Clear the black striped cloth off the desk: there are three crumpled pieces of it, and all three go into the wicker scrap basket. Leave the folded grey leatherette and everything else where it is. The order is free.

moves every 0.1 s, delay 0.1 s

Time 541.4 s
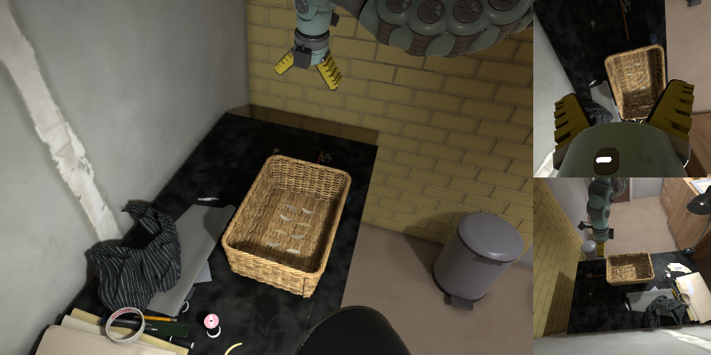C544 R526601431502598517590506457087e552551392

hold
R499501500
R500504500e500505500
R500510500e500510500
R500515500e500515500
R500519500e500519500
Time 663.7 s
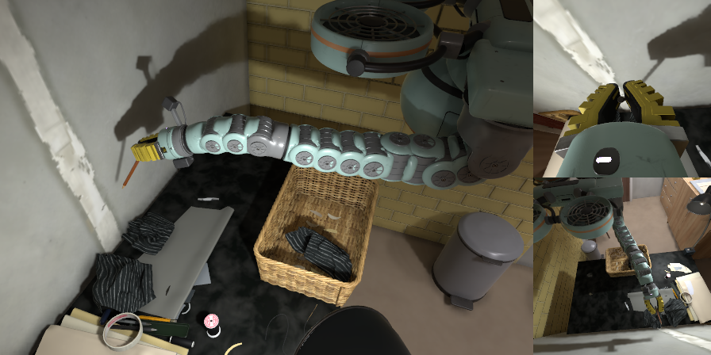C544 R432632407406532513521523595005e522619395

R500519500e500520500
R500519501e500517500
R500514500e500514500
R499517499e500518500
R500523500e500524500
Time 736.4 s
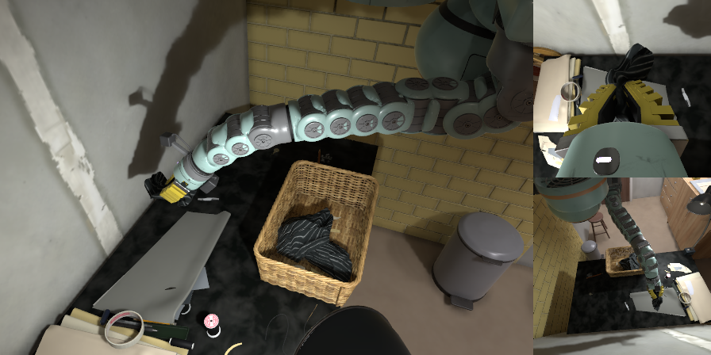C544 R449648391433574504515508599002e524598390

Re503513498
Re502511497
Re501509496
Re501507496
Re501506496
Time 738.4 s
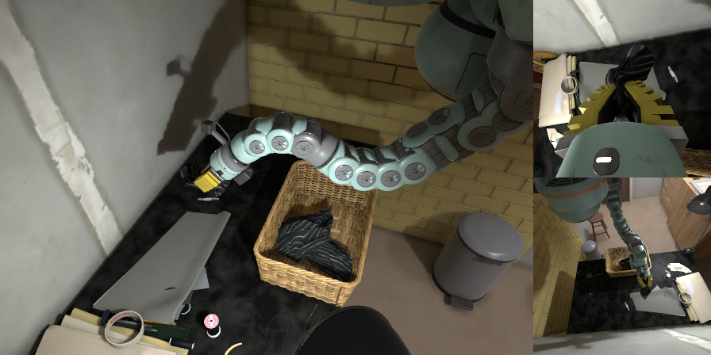C544 R472645397432573508529517594002e544624385

R547500518493512501500e532520507
R549501518493513501500e536520515
R548502516492514500500e533516517
R543505514491515497500e528510517
R538509513489516495500e522507512
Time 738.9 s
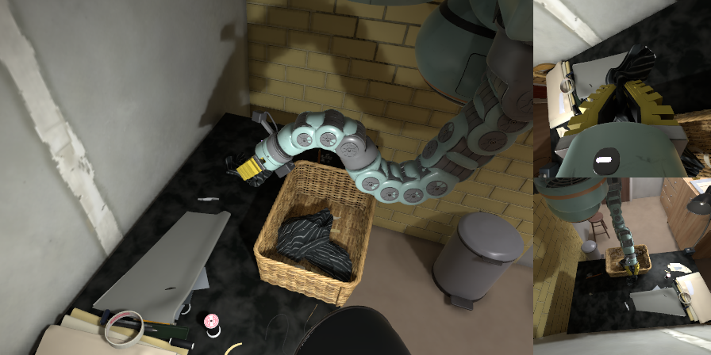C544 R496645406433573514549529582002e560632390

R535513513489516494500
R534516512489516494500
R533519511490516494500
R533522510490516495500
R534527509490517495500
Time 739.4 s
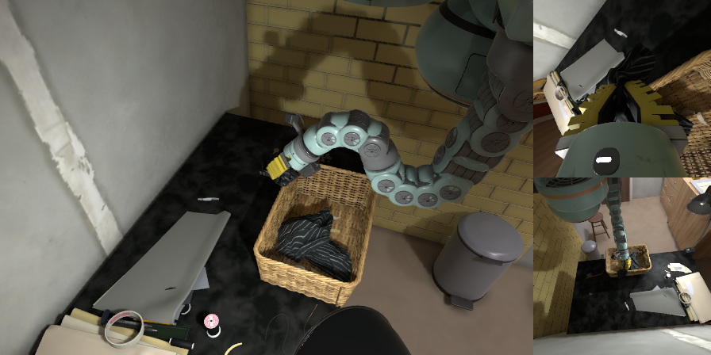C544 R513652411444581517571537560002e571636391

R534532507490517495500
R531534505490517495500
R527533503492514496500
R523531501494511498500e522512487
R521529499496509500500e522511485
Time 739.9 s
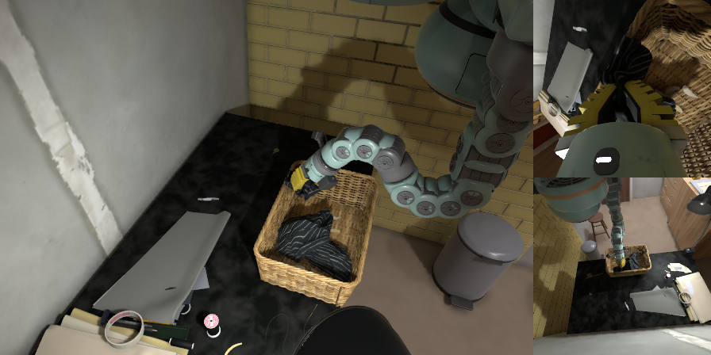C544 R528669413454587517586538534002e582643386

R519528499497508501500
R518530498496507500500
R516530498496508500500
R512524498497506500500
hold
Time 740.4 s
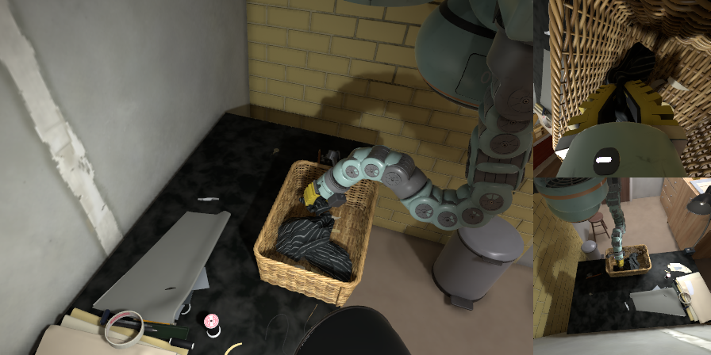C544 R537683412456588518589540521002e592648380

hold
hold
R500500500
hold
hold
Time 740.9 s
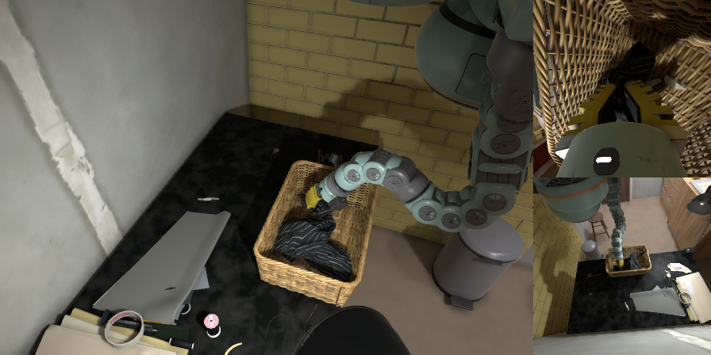C544 R537683412456588518589541520002e592648380

R500500500500501500540
R500500500500501500540
R500500500500500500540
R500500500500500500540
R500500500500500500540
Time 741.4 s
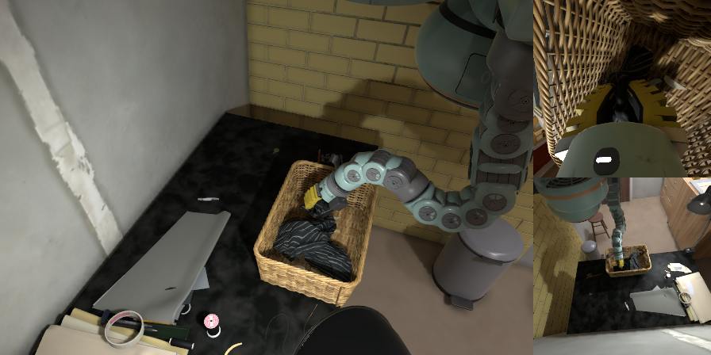C544 R537683412456588518589541520024e592648380

R500500500500500500540
R500500500500500500540
R500500500500500500533
hold
hold
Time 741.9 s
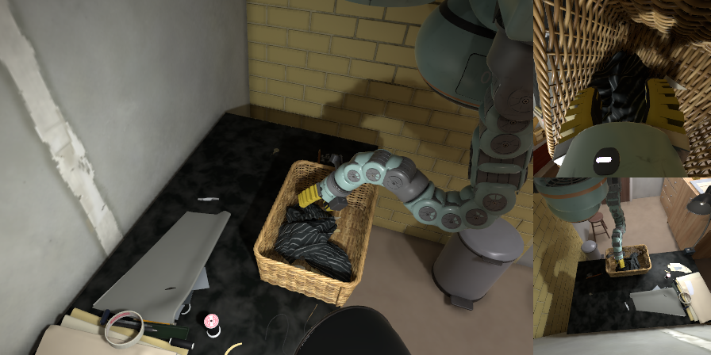C544 R537683412456588518589541520066e592648380

hold
hold
hold
hold
hold
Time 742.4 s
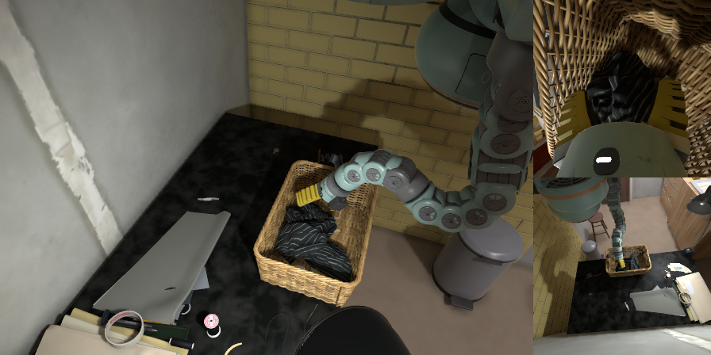C544 R537683412456588518589541520075e592648380

hold
hold
R495490498504493499500
R491480497507487498500
R488475496509483498500
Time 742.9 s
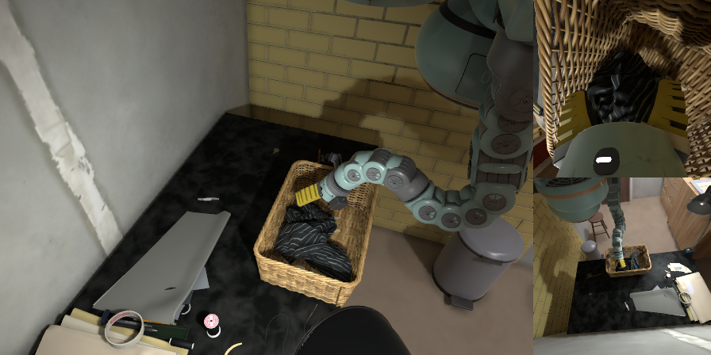C544 R535679411455587519587539529075e591647382

R489479495509483497500
R489485494509483497500
R488491492509484497500e492497505
R488496492509484498500e493499503
R488498490509484498500
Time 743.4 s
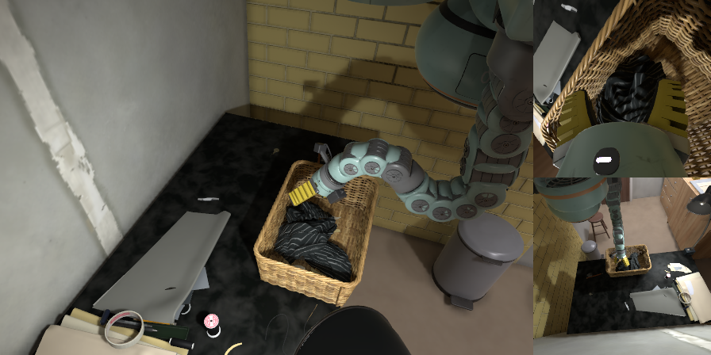C544 R530673408454586519576528558075e588645386

R488500489509483497500
R487501487509483497500
R487503487509484497500
R488504488509484497500
R488505490510484497500
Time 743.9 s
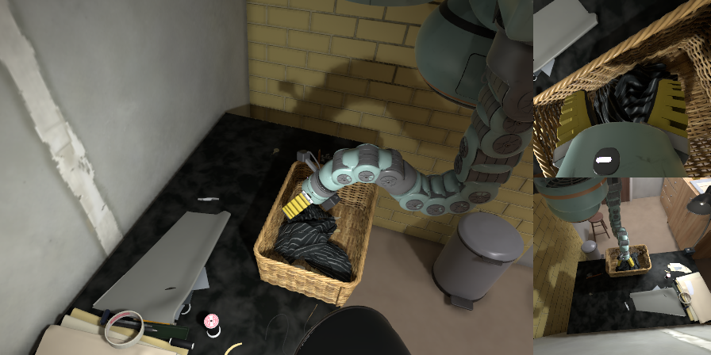C544 R523674402453586519557513581075e584645389

R487509491509485498500
R488516494508487499500e497502511
R488520496506490499500
R487516500504493500500
R484509502502495500500
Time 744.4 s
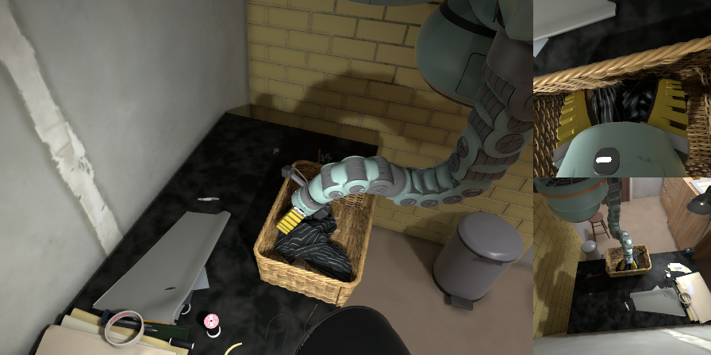C544 R517681400451585520539500592075e581646392

R483503504
R483501505
R483499505
R482499506
R483500507
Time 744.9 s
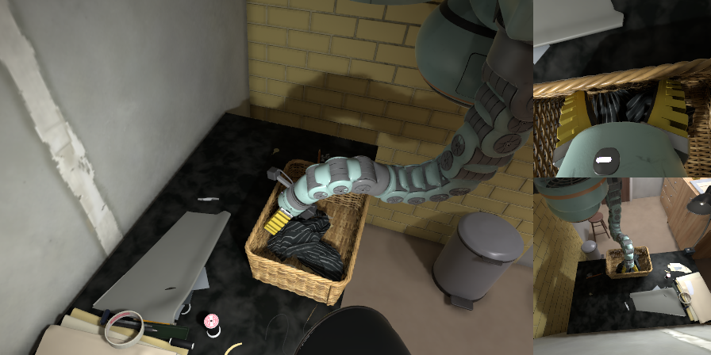C544 R508682402451585520537500593075e573645394

R483499506
R483499506
R483499506
R483499506
R483499506
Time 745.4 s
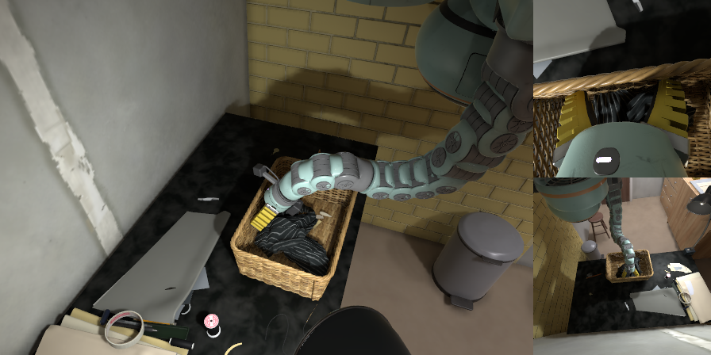C544 R500682406451585520537500593075e565643395

R489499503
hold
hold
hold
hold
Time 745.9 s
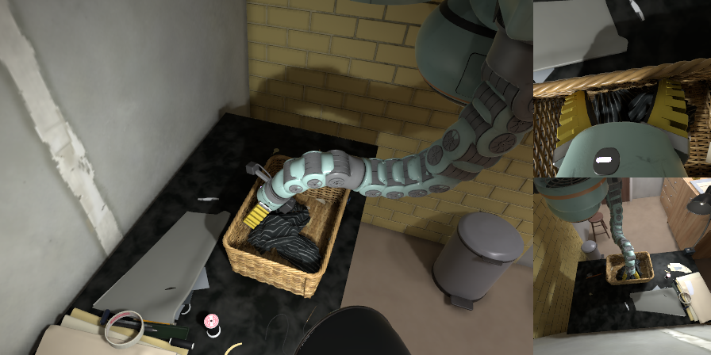C544 R497682406451585520537500593075e563642395

hold
hold
hold
hold
hold
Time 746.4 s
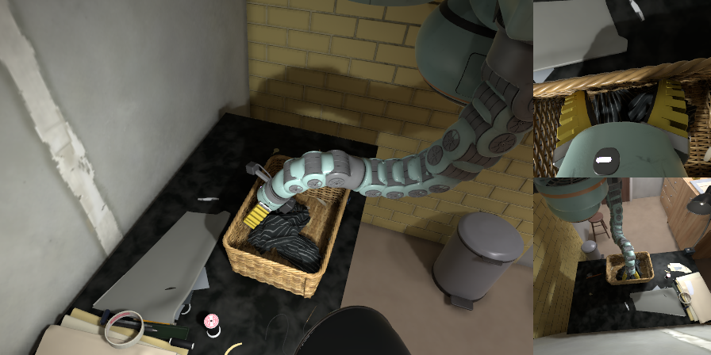C544 R497682406451585520537500593075e563642395

hold
R508489497500500500512
R516477495
R515466494499501502500
R508462495498502502500
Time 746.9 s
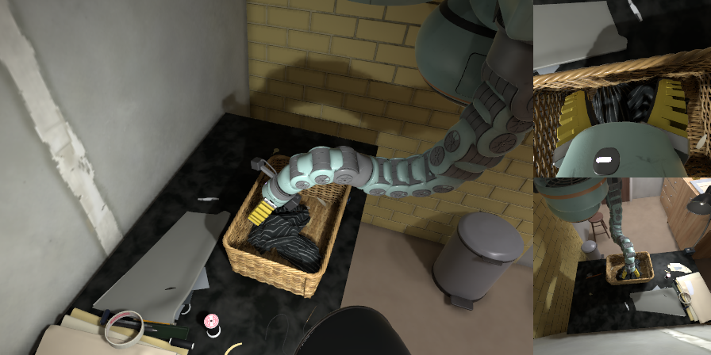C544 R502674405450584520537501593078e567640396

R499455494497503504500e494480510
R495451492496503505500e489475513
R494450491496503506500e488472515
R492452490494502506500e487470516
R486453489494501507500e484468515
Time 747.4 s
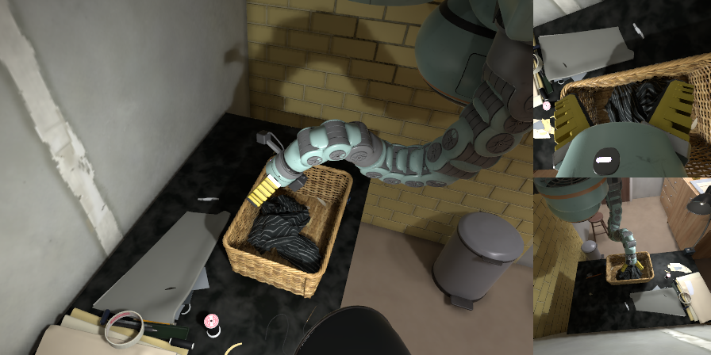C544 R500651401443581516541511590087e563629402

R479455490493500507500e481466513
R473457490493500508500e479468508
R471460492493500508500
R481475494
R493490497
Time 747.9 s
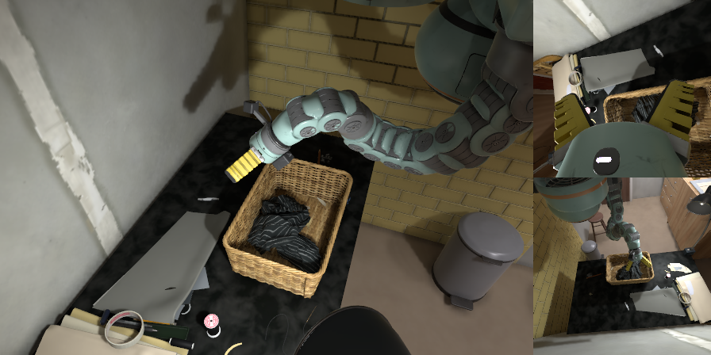C544 R488631397434575508540525588087e553615405

R500499499
hold
hold
hold
hold
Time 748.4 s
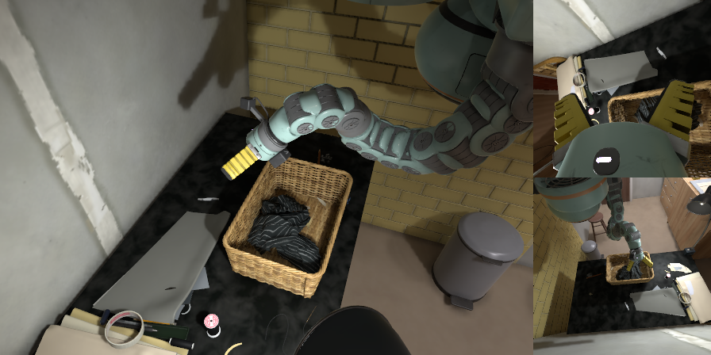C544 R488631396434575509539525588087e553615405

hold
hold
hold
hold
hold
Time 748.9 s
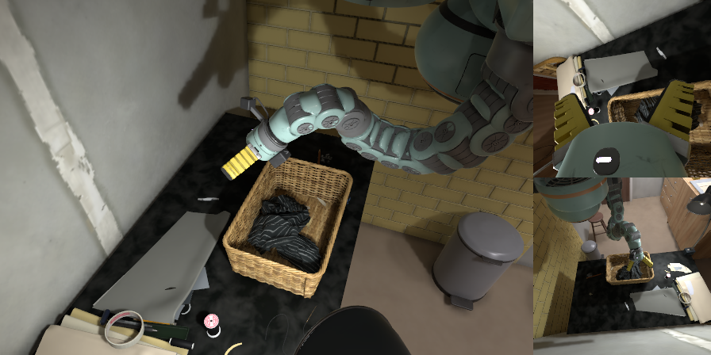C544 R488631396434575509539525588087e553615405

done
